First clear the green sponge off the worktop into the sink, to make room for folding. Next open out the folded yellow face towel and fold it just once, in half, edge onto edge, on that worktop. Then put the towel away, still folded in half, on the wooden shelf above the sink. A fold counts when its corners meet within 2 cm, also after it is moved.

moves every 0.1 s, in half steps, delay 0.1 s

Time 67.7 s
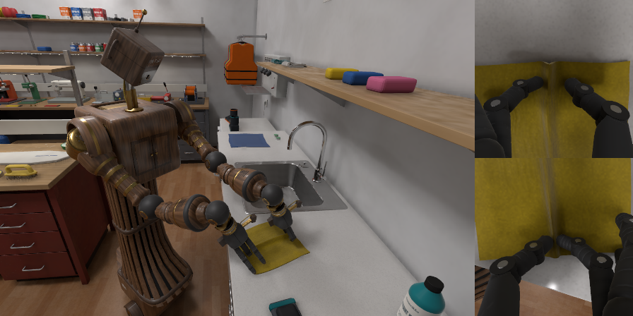C525 R511665409543588521546499411002t500490644i523578645m500510647r477585642e418642439 L554665430537591517535503406021t500521645i523397629m500482646r477397629e478614486

Lt500495500m500505500
Lt500495500m500505500
Lt500495500m500505500
Lt500495500m500505500
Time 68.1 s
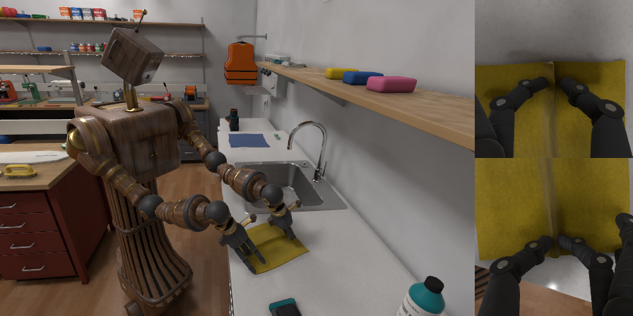C525 R511665409543588521546499411002t500490644i523578645m500510647r477585642e418642439 L554665430537591517535503406012t500516645i523397629m500486646r477397629e478614486

Lt500495500m500505500
Lt500495500m500505500
Lt500494500m500506500
Lt500494499m500507499
Lt500498499m500505499
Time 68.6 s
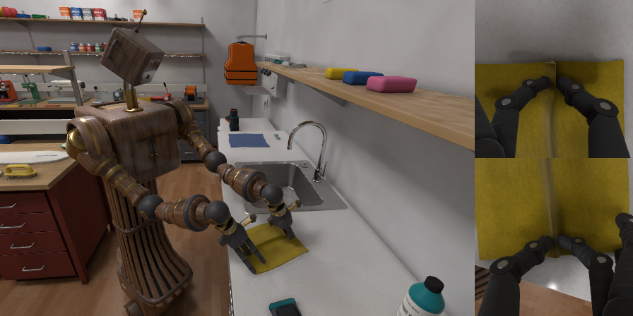C525 R511665409543588521546499411002t500490644i523578645m500510647r477585642e418642439 L554665430537591517535503406005t500512646i523397629m500489648r477397629e478614486

Lt500493497i500501501m500511495r500501501
Lt500488495i500504503m500518492r500506505
Lt500485493i500507506m500523488
Li500506505r500506505
Li500506505r500506505
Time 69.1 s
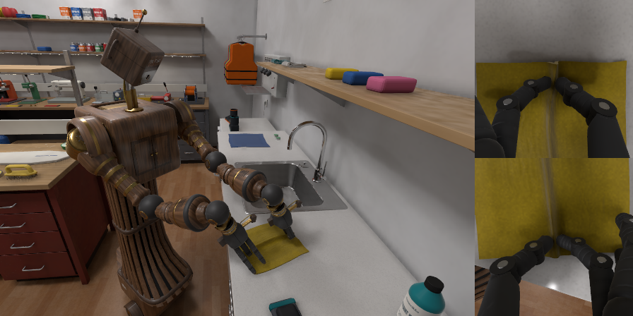C525 R511665409543588521546499411002t500490644i523578645m500510647r477585642e418642439 L554665430537591517535503406001t500510645i523401632m500491647r477402633e478614486

L502502499i500506505m500522489r500506505
Li500506504r500507505
hold
Li500504502
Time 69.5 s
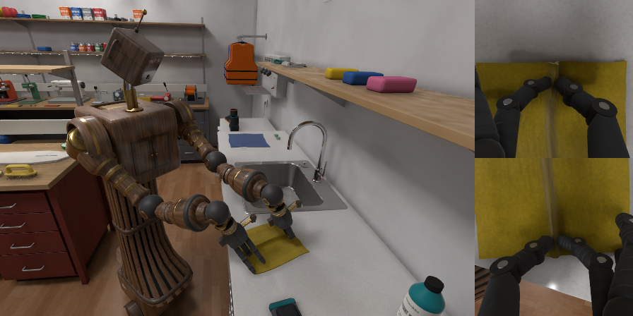C525 R511665409543588521546499411002t500490644i523578645m500510647r477585642e418642439 L554665430537591517535503406001t500510645i523409638m500491647r477408638e478614486

R500498500 L500492500i500505503r500503502
R500478500 L501472497499502498500i500506503r500503502
R501456497 L500452494498502494500i500506503
R504438494r500497501 L500440494497502492500
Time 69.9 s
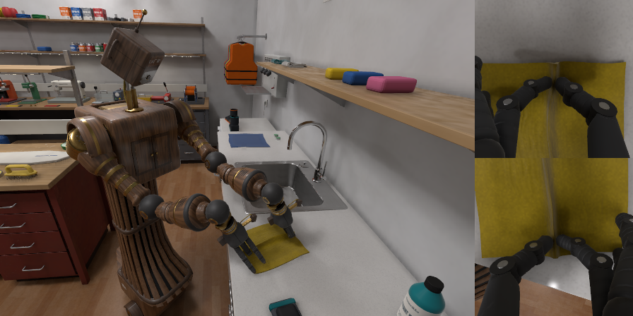C525 R511663409542588522546500411002t500490644i523578645m500510647r477582644e418641439 L554663430538591516535503406001t500510645i523415642m500491647r477413641e477614486

R505430490 L501432491497506492500i500505502
R507426483r500498501 L505428484495510491500
R511426475501500497500 L509426476494514489500
R513426470 L513426470494518489500i500502501
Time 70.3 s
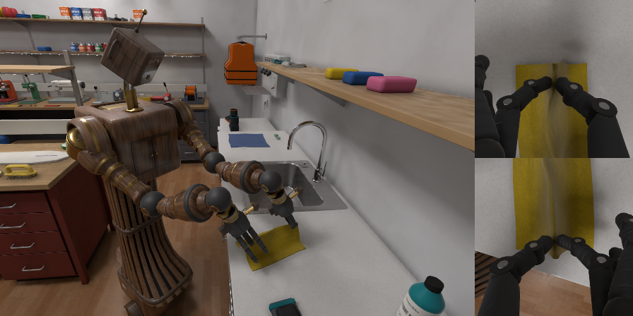C525 R513646406543588522546500411002t500490644i523577645m500510647r477578645e423631432 L555646427545589511529497404001t500510645i523421644m500491647r477414642e476613484

R516428467501500497500 L515428468494518489500
R516432465501500497500 L515434468495516491500
R515456468503500495500 L515456468496512493500
R513498470503500495500 L516496472496506495500
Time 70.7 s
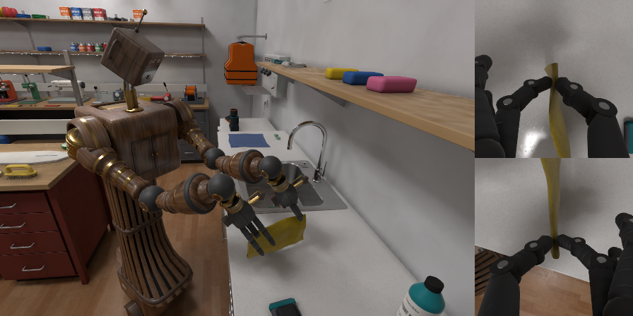C525 R516631398544587523546500411002t500490644i523578645m500510647r477578645e426619424 L559631419552585501516492402001t500510645i523422645m500491647r477414642e477604483

R508530485503500495500 L508528487499496496500
R494534513502500493500 L494536513504486499500
R482534535502500493500 L484534533507482502500
R477532544504498492500 L478530543506480506500
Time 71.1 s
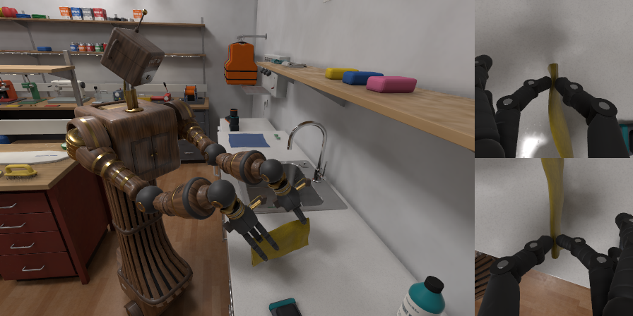C525 R517636396547584525546500411002t500490644i523578645m500510647r477578645e424623424 L560636418554584504519492402001t500510645i523423645m500491647r477414642e477604482

R477530546504496492500 L477528544506482506500
R477532546504492492500 L478530543506488506500
R477534544506488492500 L478534543505492509500
R478536543506488492500 L479534545503496508500
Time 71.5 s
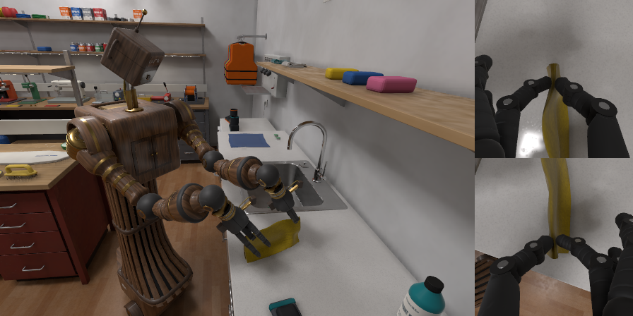C525 R512644408552580530550499414002t500490644i523578645m500510647r477578645e418639433 L554644428548587515532498405001t500510645i523423645m500491647r477414642e474617485

R480538542506488492500 L479536545500498506500
R480540540508488491500 L480540542498498507500
R480542536508490491500 L483542537498498507500
R483544531506492492500 L485544530500494506500
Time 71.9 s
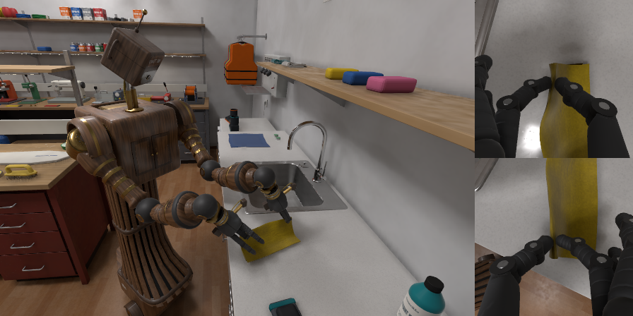C525 R507653417554575538558500418002t500490644i523578645m500510647r477578645e412648440 L550652438543589515534499406001t500510645i523423645m500491647r477414642e470630490

R487542525504492494500 L487542525499490504500
R490538520504490494500 L490538520499486503500
R491530516503492497500 L492528515501488502500
L496512508501494502500
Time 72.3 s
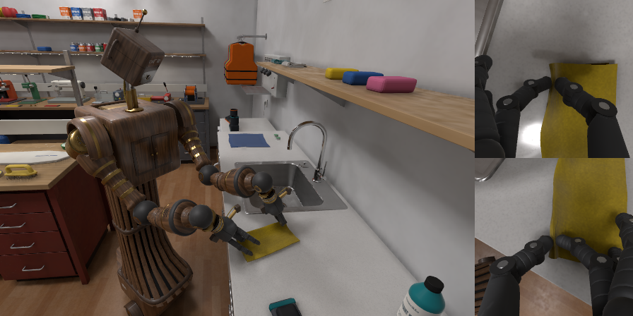C525 R505661422555571544562500422002t500490644i523578645m500510647r477578645e408652443 L547661443539590517540500409001t500510645i523423645m500491647r477414642e468634492

R499504503502500499500
R500504500r500498501 L500500500
L500500500
Rt500510495i500502499m500482491r500499500 Lt500488494i500498499m500519490r500499499
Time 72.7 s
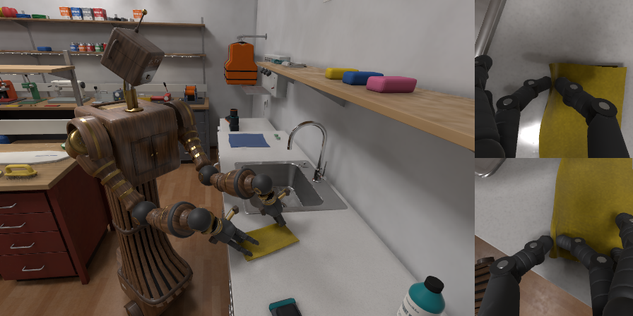C525 R504662423556570544563499422002t500490644i523578645m500510647r477580644e407653443 L547662444538591518543500410001t500510645i523423645m500491647r477414642e468635492

Rt500499498i500511494m500495496r500509495 Lt500500498i500489494m500505496r500493495
Rt500485500i500514492m500512499r500515491 Lt500515500i500482490m500488499r500491494
Rt500480501i500518489m500519500r500517489 Lt500520500i500481488m500480500r500489492
Rt500481501i500516489m500519501r500515489 Lt500520500i500485489m500479500r500491493
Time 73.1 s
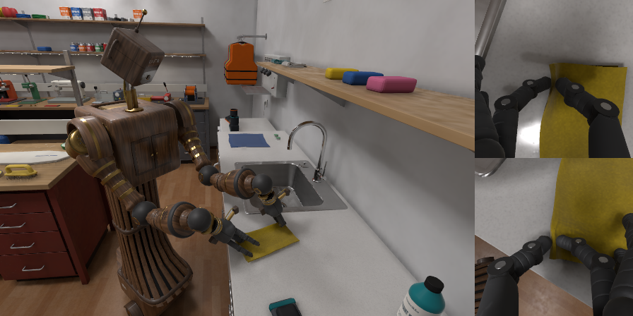C525 R504662423556570545563499423007t500486644i523586641m500511645r477587640e407653443 L547662444538591518543500410006t500513644i523413640m500489646r477409638e468635492

Rt500489501i500511492m500511501r500514488 Lt500511500m500488500r500493494
Rt500495500m500504500 Lm500496500r500493494
Rt500499500i500502498r500502498 Lr500496496
R500490500r500498502 L500492500r500498498
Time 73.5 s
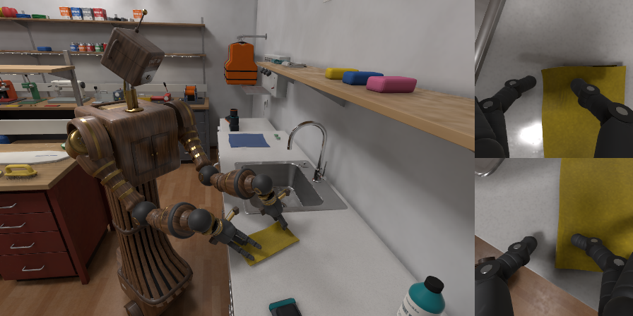C525 R504663423555570545563500422041t500470645i523602630m500529647r477605627e407653443 L547662444538591518543500410042t500530645i523398630m500471646r477400631e468635492

R500474500 L500474500
R499458496498500501500i500503498 L501458497499500498500
R498452488499504503500 L503452491501502497500
R499450473501508502500i500502498 L508452480501506497500
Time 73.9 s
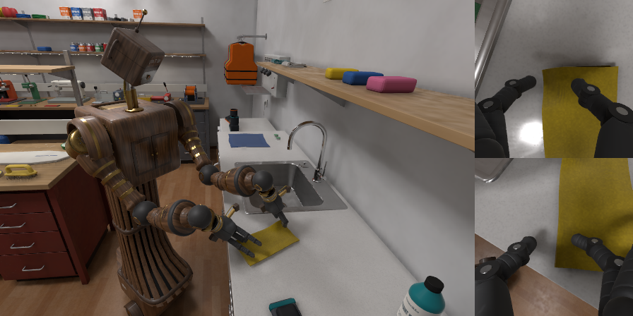C525 R504658422555571545563500422042t500469645i523601631m500529646r477603629e409652442 L547657443539590518543500410042t500531645i523398629m500471647r477398629e469633491

R499452452500512500500 L516452465501508497500
R498458444500514500500 L520458458500510500500
R499468452500512500500 L515466463500510500500
R500478468498508501500 L510478480
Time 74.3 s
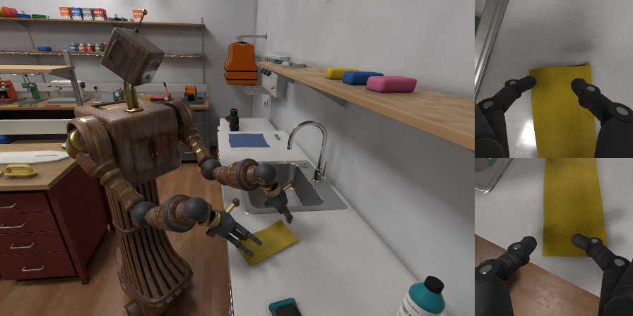C525 R504646411558571539555500417042t500469645i523603629m500529646r477603629e410647433 L551646435541590516537500407042t500531645i523398629m500471647r477398629e474621487

L504490492
R500496500500502500500
hold
L500498500
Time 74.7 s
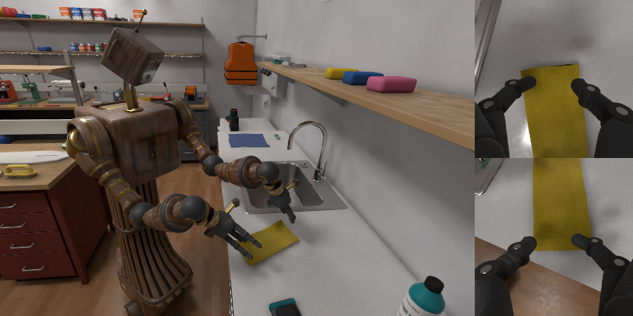C525 R504645409559572537553500415042t500469645i523603629m500529646r477603629e410646431 L552644434541590516535500407042t500531645i523398629m500471647r477398629e474619486

R494498494 L497502499500510500500t500504500m500496500
R487492479497500503500 L496508499500530500500
R477486461495502504500 L492516501500544500500
R469480445494502506500 L492518501500552500500
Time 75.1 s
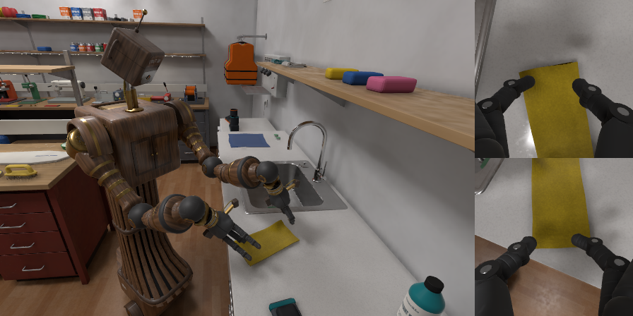C525 R502643405559573536553500415042t500469645i523603629m500529646r477603629e409645428 L551646433543590509521500402048t500533645i523398629m500468647r477398629e472625488

R465478432490498508500 L491518499501556502500
R467478425490490508500 L493518498503556501500
R473482420488482508500 L493518498502554499500
R480486416486474509500 L494518500500554500500
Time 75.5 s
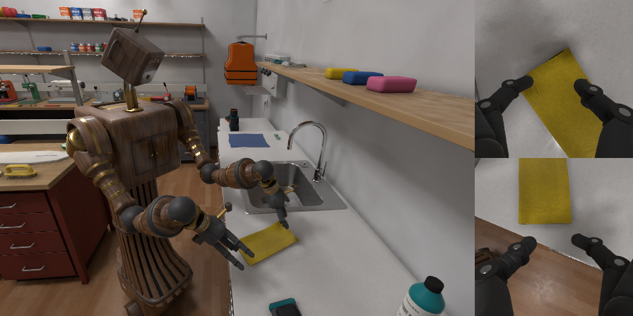C525 R496640392554577533555497416042t500469645i523603629m500529646r477603629e408640418 L549649433543590494484501401049t500534645i523398629m500467647r477398629e470633492

R485490417485470507500 L494518500501556502500
R489492422485468505500 L495518497503556501500
R492494425484468503500 L496518499502556499500
R492496427485470501500 L493520498502556499500
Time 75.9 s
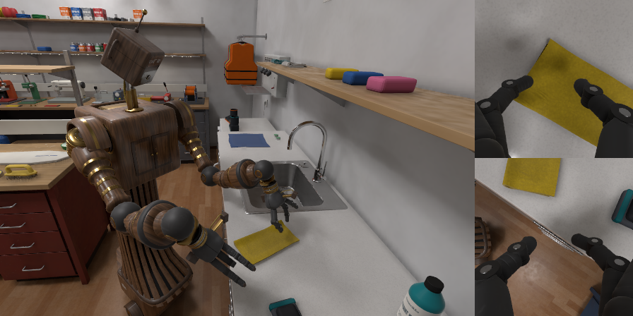C525 R492638372541584535574492434042t500469645i523603629m500529646r477603629e410620403 L548654432535590476440502420049t500534645i523398629m500467647r477398629e471640499

R493496435487474500500 L494526500501548502500
R493496448489480499500 L496532499501534502500
R497498465491488499500 L498534501500522500500
R497500486496494499500 L497534499500510500500
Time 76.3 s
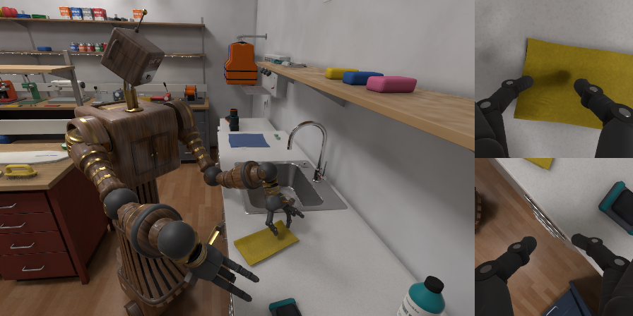C525 R490637359535587535585487448042t500469645i523603629m500529646r477603629e412607398 L547660431526591468419503441049t500534645i523398629m500467647r477398629e473642502

L498526501
R500498500 L500510500500500500500
L500502500
hold
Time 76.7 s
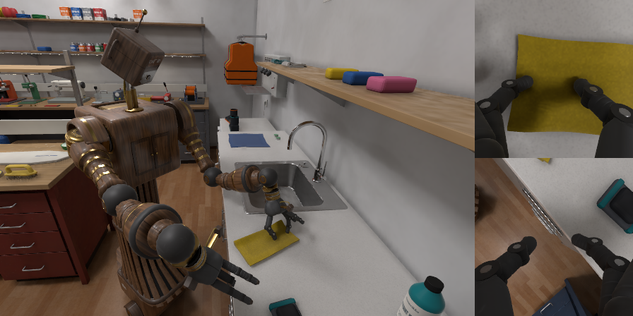C525 R490637357534587535586486451042t500469645i523603629m500529646r477603629e412604397 L547665431525591466416503445049t500534645i523398629m500467647r477398629e472643503

Lt500501500
Lt500497500m500503500
Lt500495500m500505500
L500504500
Lt500495500m500505500
Lt500495500m500505500
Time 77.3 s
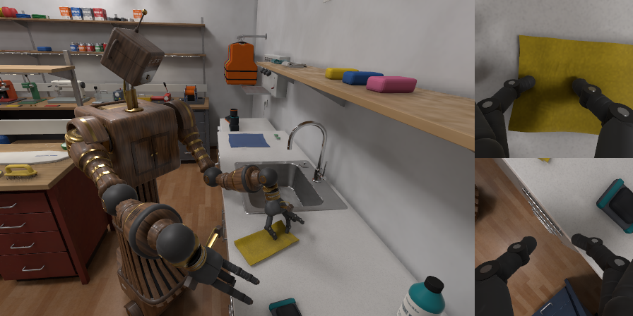C525 R490637357534587535586486451042t500469645i523603629m500529646r477603629e412604397 L546665431525591466416502445043t500531645i523398629m500470647r477398629e472643503

Lt500495500m500505500
Lt500495500m500505500
Lt500495500m500505500
Lt500495500m500505500
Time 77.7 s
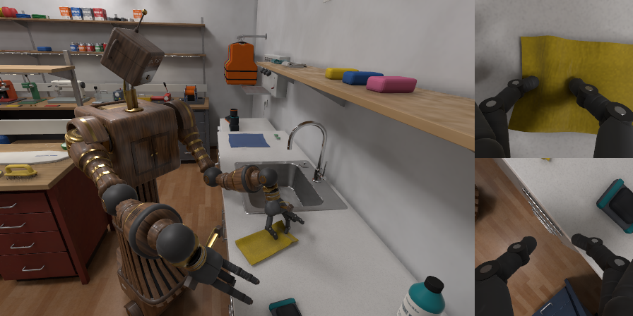C525 R490637357534587535586486451042t500469645i523603629m500529646r477603629e412604397 L546665431525591466416502445035t500528645i523398629m500475647r477398629e472643503

Lt500495500m500505500
Lt500495500m500505500
Lt500495500m500505500
Lt500495500m500506500
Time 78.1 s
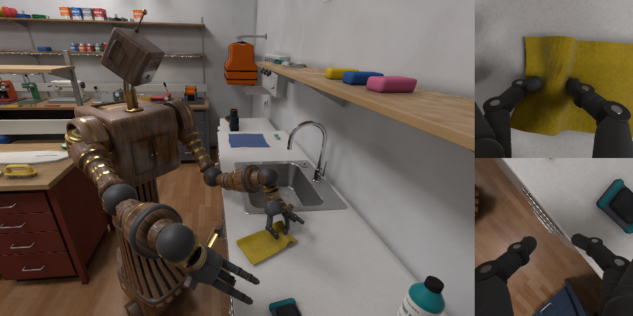C525 R490637357534587535586486451042t500469645i523603629m500529646r477603629e412604397 L546665431525591466416502445027t500523645i523398629m500479647r477398629e472643503

Lt500495500m500506500
Lt500494500m500507500
Lt500494500m500508499
Lt500498499m500505498
Lt500493497i500501501m500513495r500501501
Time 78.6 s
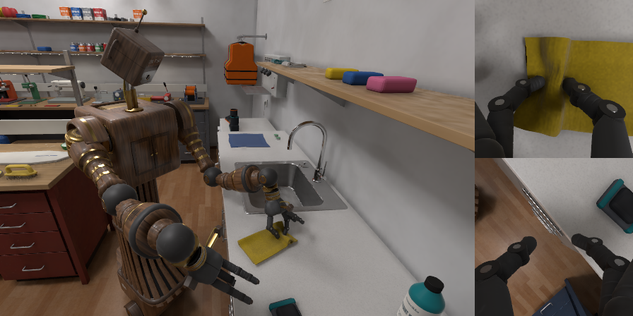C525 R490637357534587535586486451042t500469645i523603629m500529646r477603629e412604397 L546665431525591466416503445019t500519646i523398629m500482648r477398629e472643503

Lt500488496i500506505m500520492r500506505
Lt500485494m500523490
Lt500487495i500506505r500506505
Li500506505m500516493r500506505
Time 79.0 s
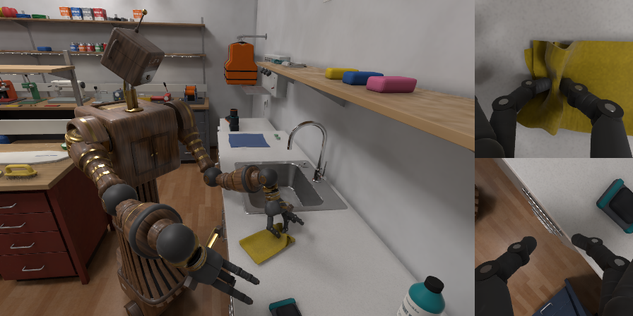C525 R490637357534587535586486451042t500469645i523603629m500529646r477603629e412604397 L546665431525591466416503445006t500514644i523403634m500491645r477403634e472643503

Li500507505r500507505
L501498502i500507505r500507505
L501492502i500506504
L500484500i500506504r500505503
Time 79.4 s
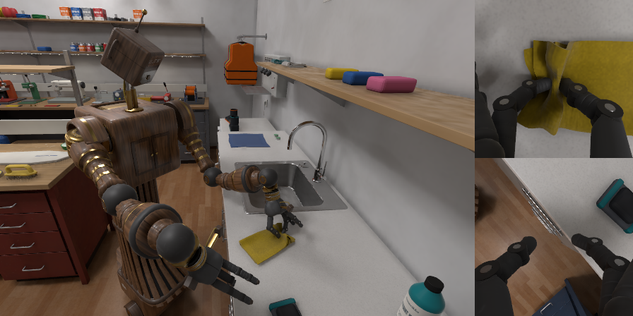C525 R490637357534587535586486451042t500469645i523603629m500529646r477603629e412604397 L546665431525591466416503445006t500514644i523409639m500491645r477409639e472643503

L497474499
L496466499
L493464498r500503502
L493468498r500503502
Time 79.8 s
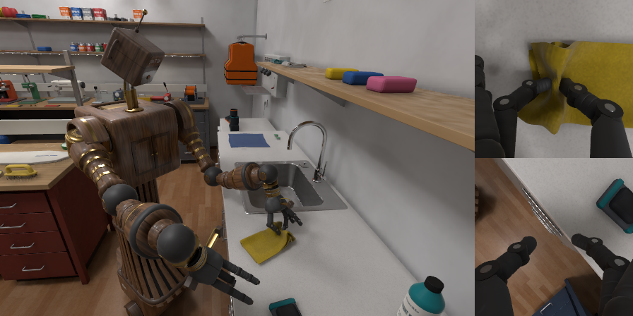C525 R490637357534587535586486451042t500469645i523603629m500529646r477603629e412604397 L546660431525591466416503445006t500514644i523415642m500491645r477414642e473642502

L493474498i500499499
L495482497r500500499
L497490499i500500499r500499499
Li500502501r500501500
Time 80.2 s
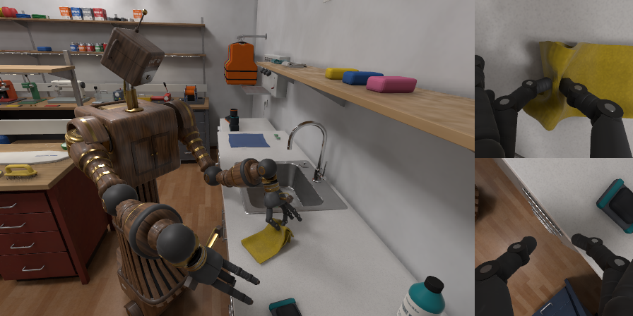C525 R490637357534587535586486451042t500469645i523603629m500529646r477603629e412604397 L545654430525591466416503445006t500514644i523415642m500491645r477417643e473640501

Li500504502r500504502
Li500505502
hold
R498496501 L500498500i500503501r500502501
R498488501e500492500 L500490500i500502501e500490500
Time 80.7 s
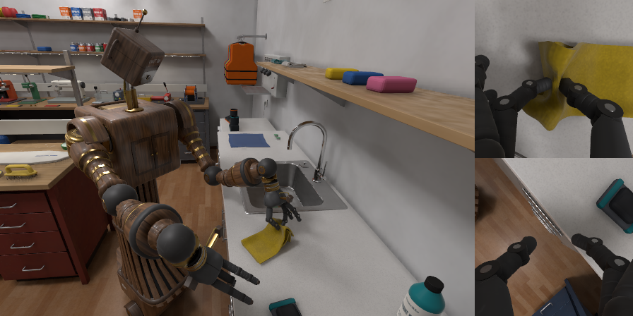C525 R490637357534587535586486451042t500469645i523603629m500529646r477603629e412604397 L545654430525591466416503445006t500514644i523421644m500491645r477420644e473640500

R500478500e500478500 L498476501e500478500
R501466502e500466500 L498466501r500501500e500468500
R499456503e500462500 L498458501e500460500
R498448501e500456500 L499448503r500501500e502456499
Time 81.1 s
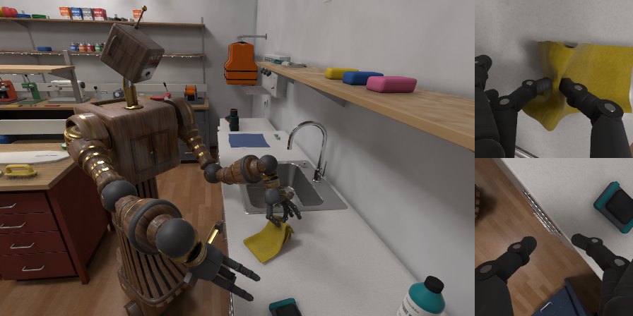C525 R490632357534587535586486451042t500469645i523603629m500529646r477603629e412599397 L545649430525591466416503445006t500514644i523422645m500491645r477421645e473635500

R498454501e500456500 L501452502e502458499
R500458500e500458500 L500458500e502458499
R500460500e500460500 L500458500e500460500
R500460500e500462500 L500460500e500462500
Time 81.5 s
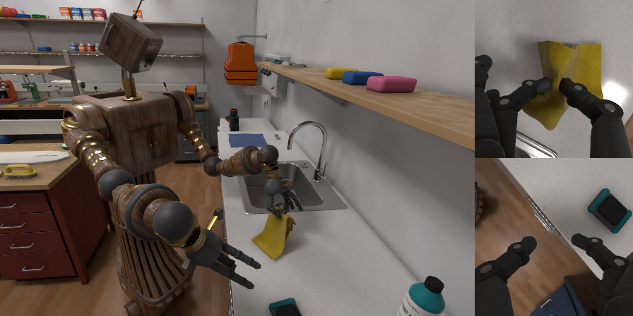C525 R490621357534587535586486451042t500469645i523603629m500529646r477603629e412587397 L545638430525591466416503445006t500514644i523422645m500491645r477422645e474624500

R498464501e500464500 L498464501e500464500
R498460501e500462500 L498462501e500462500
R500460500e500462500 L500460500e500460500
R500460500e500460500 L500460500e500460500
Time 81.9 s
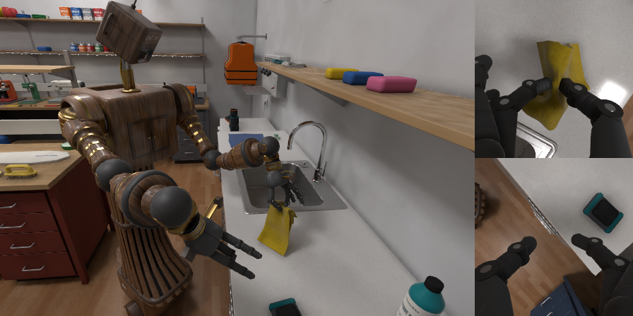C525 R490612357534587535586486451042t500469645i523603629m500529646r477603629e412579397 L545629430525591466416503445006t500514644i523422645m500491645r477422645e474615500

R501460502e500460500 L501460502e500460500
R501458502e500460500 L499458503e500460500
R498460501e500462500 L498460501e500460500
R498460501e500460500 L498460501e500460500
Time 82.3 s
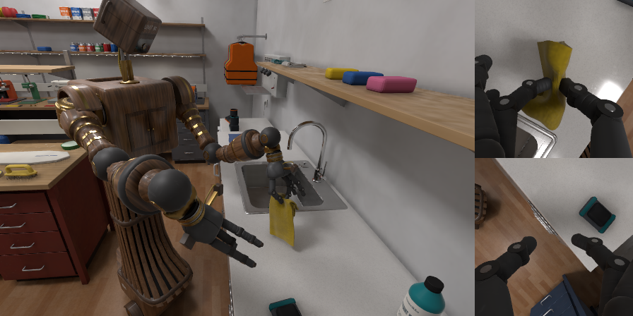C525 R490604357534587535586486451042t500469645i523603629m500529646r477603629e412572397 L545622430525591467416503445006t500514644i523422645m500491645r477422645e474608500

R498460501e500460500 L500458500e500460500
R500460500e500460500 L500458500e500460500
R500460500e500462500 L500460500e500462500
R501464502e500464500 L498464501e498464501
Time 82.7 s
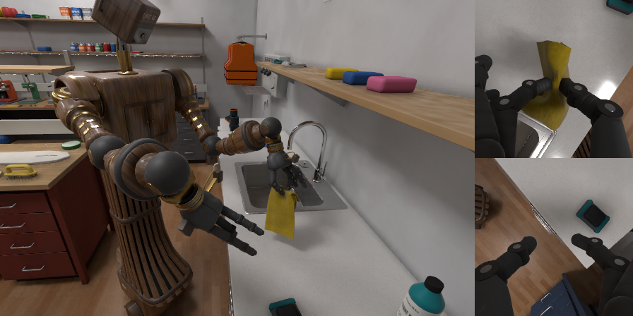C525 R490595357534587535586486451042t500469645i523603629m500529646r477603629e412561397 L545611430525591466416503445006t500514644i523422645m500491645r477422645e474597500

R499472503e498468501 L498472501e497466503
R498482501e498478501 L500482500e497476503
hold
hold
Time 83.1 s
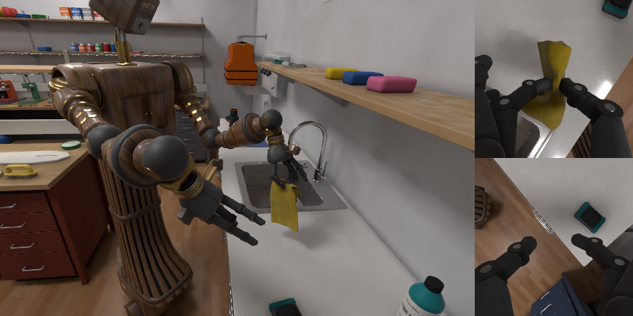C525 R490589357534587535586486451042t500469645i523603629m500529646r477603629e412556397 L545606430525591466416503445006t500514644i523422645m500491645r477422645e473592500

hold
hold
L499498503
hold
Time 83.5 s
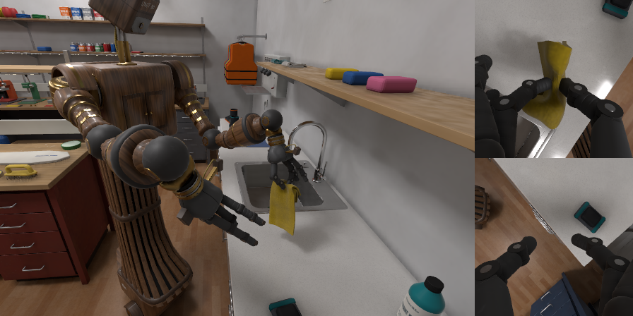C525 R490590357534587535586486451042t500469645i523603629m500529646r477603629e412556397 L545607430525591466416503445006t500514644i523422645m500491645r477422645e473592500

hold
hold
hold
hold
